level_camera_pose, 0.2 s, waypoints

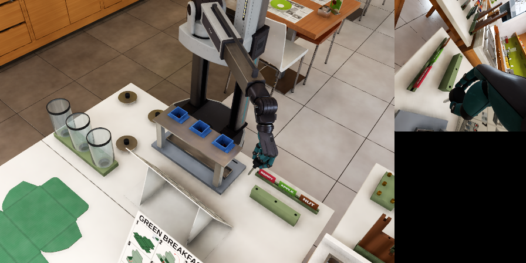R 314 1132 906, -37 92 -13, 57 11 -81, 32, tips 15 20 122, 24 67 123, 6 68 123, -8 29 64, -17 31 56. Base. Camera 2067, 4 73 68, 100 -6 0
R579783476463592487557511419032t500500500i500500500m500500500r500500500l500500500 B500500500

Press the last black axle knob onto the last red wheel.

R578783483451585481562519424017t501515497i499493498m500492497r500500498l501500501
